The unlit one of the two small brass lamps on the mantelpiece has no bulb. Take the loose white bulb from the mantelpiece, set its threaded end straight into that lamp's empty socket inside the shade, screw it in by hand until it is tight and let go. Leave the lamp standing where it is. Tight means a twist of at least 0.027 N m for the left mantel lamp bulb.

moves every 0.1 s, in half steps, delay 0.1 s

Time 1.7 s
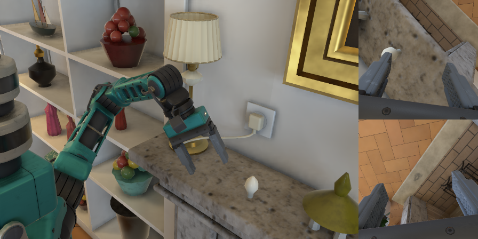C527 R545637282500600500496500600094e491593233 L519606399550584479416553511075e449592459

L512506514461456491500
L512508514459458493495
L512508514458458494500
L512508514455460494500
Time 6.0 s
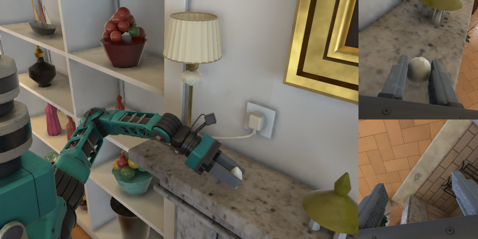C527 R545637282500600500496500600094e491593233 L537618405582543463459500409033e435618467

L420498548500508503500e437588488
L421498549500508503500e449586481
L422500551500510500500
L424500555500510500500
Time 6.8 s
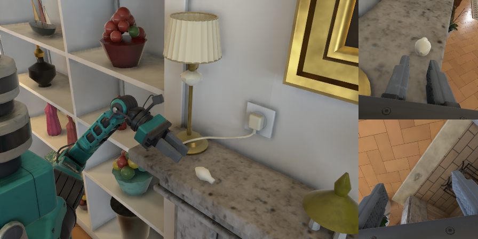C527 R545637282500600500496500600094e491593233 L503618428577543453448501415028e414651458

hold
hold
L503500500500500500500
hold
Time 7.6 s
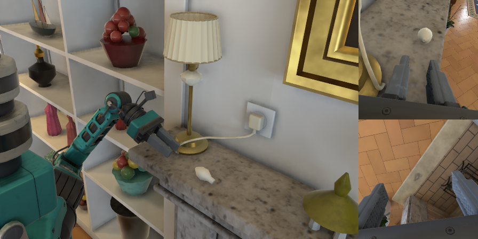C527 R545637282500600500496500600094e491593233 L498618432576543451445500416028e411652457

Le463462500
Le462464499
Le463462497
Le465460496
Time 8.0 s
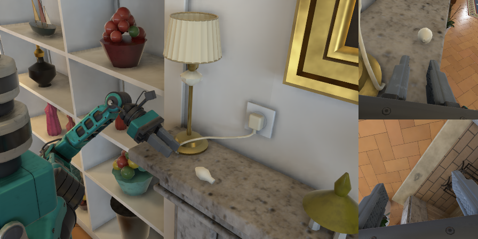C527 R545637282500600500496500600094e491593233 L498618432575543451445500416028e403644457

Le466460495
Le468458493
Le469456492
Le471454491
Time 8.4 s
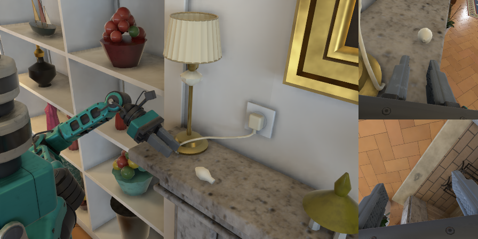C527 R545637282500600500496500600094e491593233 L498618432575543451445500416028e396635456

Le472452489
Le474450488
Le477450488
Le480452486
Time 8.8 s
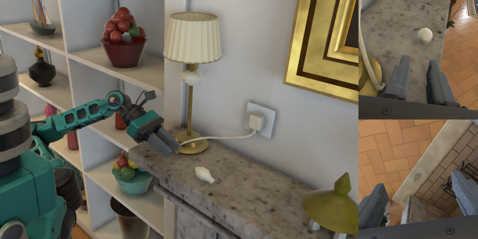C527 R545637282500600500496500600094e491593233 L498618432576543451445500416028e390624453

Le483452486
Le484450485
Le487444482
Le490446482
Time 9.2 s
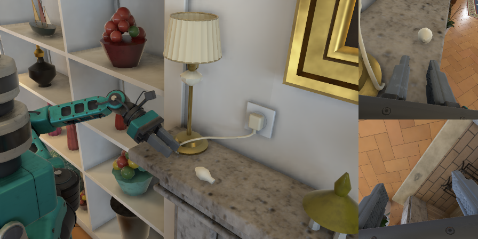C527 R545637282500600500496500600094e491593233 L498618432575543451445500416028e386613450

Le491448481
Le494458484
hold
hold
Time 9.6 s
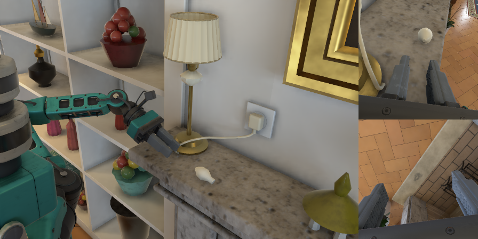C527 R545637282500600500496500600094e491593233 L498618432576543451445500416028e384602447

hold
L509500489499502498521
L521498479499504498500
L533500471497506497500
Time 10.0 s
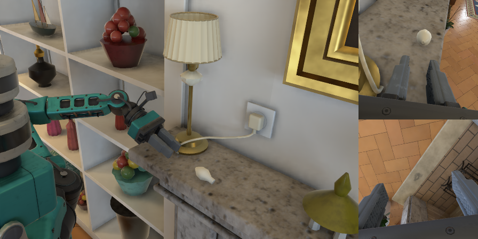C527 R545637282500600500496500600094e491593233 L500617431575542450445500417028e385602447

L541502465496506495500
L545506461498506494500
L547508462498506494500
L545510466496506495500
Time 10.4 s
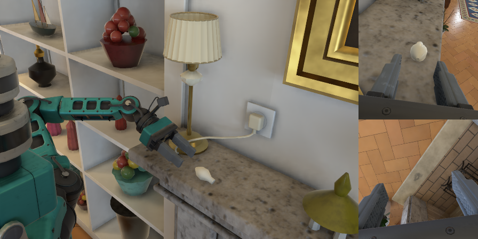C527 R545637282500600500496500600094e491593233 L509618423574539445441500420049e393602453

L544516468497504497500
L539518472499502498500
L530516477
L521514485
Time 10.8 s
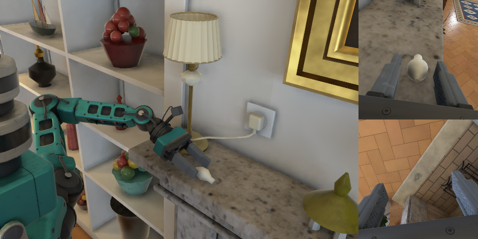C527 R545637282500600500496500600094e491593233 L518622416573537443438500421049e404603459

L512510490
L506506495
hold
hold
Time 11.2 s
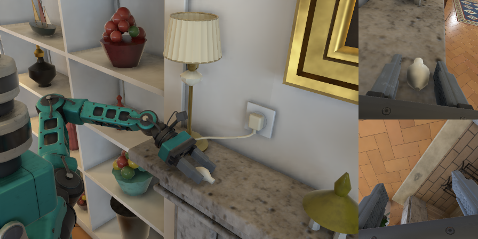C527 R545637282500600500496500600094e491593233 L520624414573537443438500421049e408603460

L500500500500500500480
hold
hold
hold
hold
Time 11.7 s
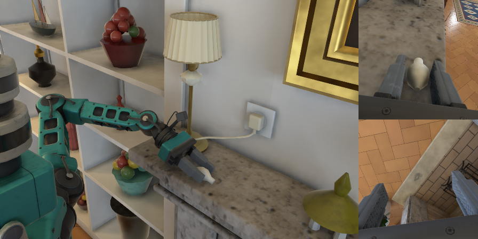C527 R545637282500600500496500600094e491593233 L520624414573537443438500421034e408603460

hold
hold
L500500500500500500496
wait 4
L495486504
L487472509501500502500
L469468519508500509500
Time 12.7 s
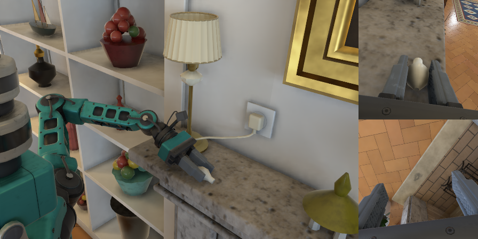C527 R545637282500600500496500600094e491593233 L520622414573537443438500421032e407603460

L452472531516502518500
L440480541519502526500
L433488548521502527500
L430494550522502529500e467462465
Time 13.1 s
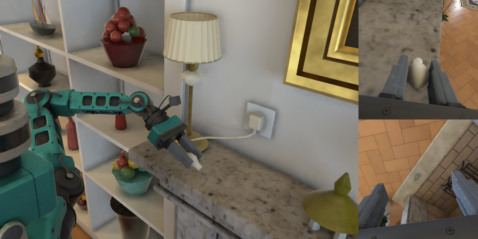C527 R545637282500600500496500600094e491593233 L510616421568551447438500422032e400597455

L431498549522504529500e474462467
L434500549523504530500
L438502548525502529500
L443506547525502529500e495486488
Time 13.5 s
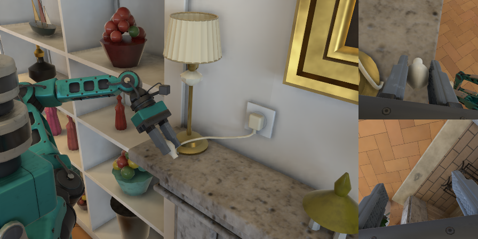C527 R545637282500600500496500600094e491593233 L495616432554572456436500423032e394589448

L447506543522504529500e502496499
L453508540522504529500e507494502
L458508537525502529500e511492504
L464508531525502529500e513484500
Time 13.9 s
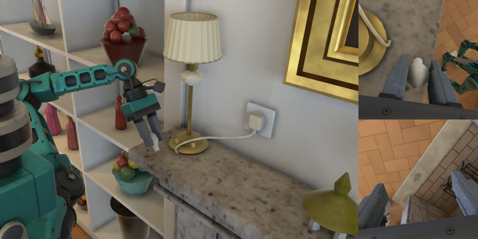C527 R545637282500600500496500600094e491593233 L484617441536588469435500424032e393587446

L470508529524502527500e516474494
L476510524524502527500e520478499
L480510520524502527500e525488508
L485510516522502526500e525486505
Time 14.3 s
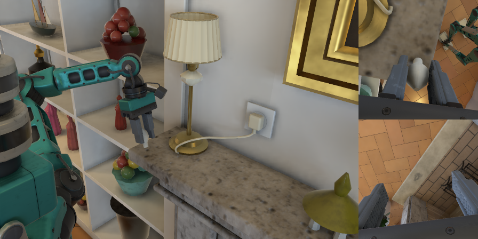C527 R545637282500600500496500600094e491593233 L476618447516598486434500425032e397582446

L488510510518502521500
L492510507514502517500
L494512505511502509500
hold
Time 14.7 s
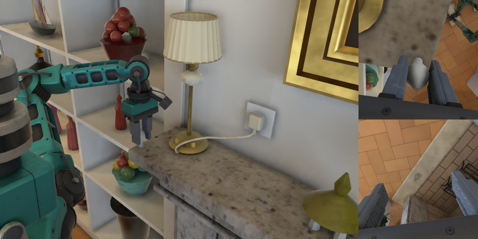C527 R545637282500600500496500600094e491593233 L474621450499600500433500426032e402579446

L498502501
hold
hold
L497504503503500503500
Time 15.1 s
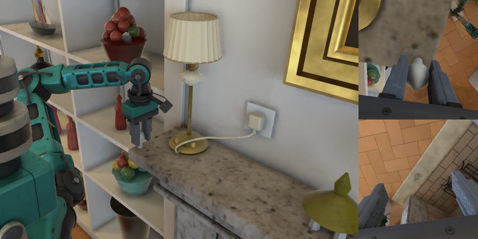C527 R545637282500600500496500600094e491593233 L473622450498600502432500426032e402579446

L494508505504500505500
L495506504
L500504503501500502500
hold
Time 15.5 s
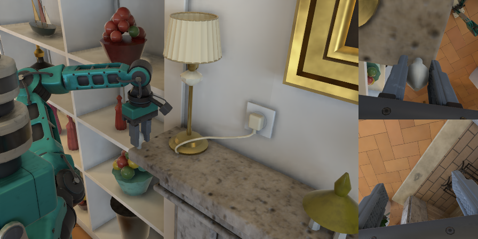C527 R545637282500600500496500600094e491593233 L472623451496600504432500426032e402578446

L500500500500500500514
hold
hold
hold
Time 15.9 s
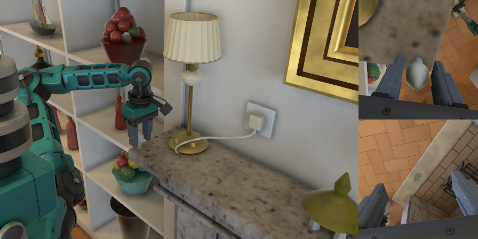C527 R545637282500600500496500600094e491593233 L472623451496600504432500426045e402578446

L500500500499500498500
L500500500493500492500
L502498499486500483500
L502498499479500479500
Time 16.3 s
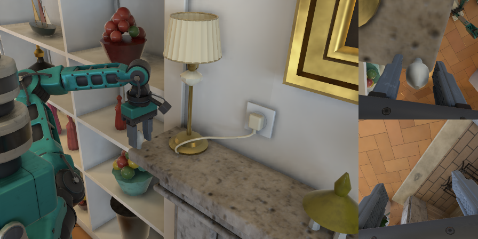C527 R545637282500600500496500600094e491593233 L473623451500600501432501426046e401579446

L502498499476500476500
L502498499475500474500
L502496499475500474500
L502498499476500473500
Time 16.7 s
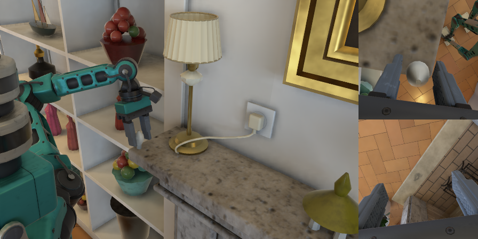C527 R545637282500600500496500600094e491593233 L473622451519597483433500426046e394588447

L502498499476500473500
L500498500475500474500
L500498500475500474500
L500498500475500471500
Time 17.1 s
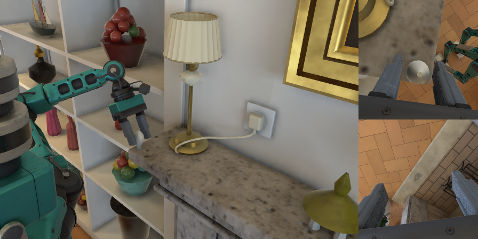C527 R545637282500600500496500600094e491593233 L473622451540584463432500426046e386601447

L500496500476500473500
L500496500475500474500
L500498500475500474500
L500498500476500473500
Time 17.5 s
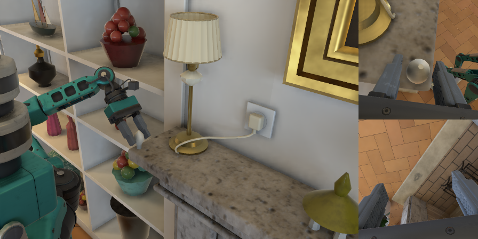C527 R545637282500600500496500600094e491593233 L473621451554568450432500426046e382608446

L500496500476500473500
L500496500475500474500
L500498500475500474500
L500498500475500474500
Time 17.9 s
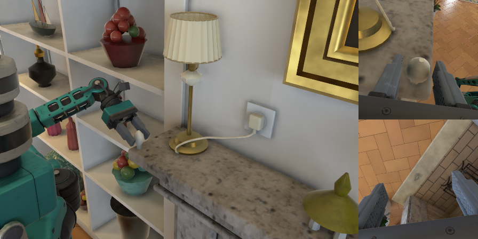C527 R545637282500600500496500600094e491593233 L473621451566545440433500426046e379618445

L500498500475500474500
L498498501476500473500
L498498501476500473500
L498498501475500474500
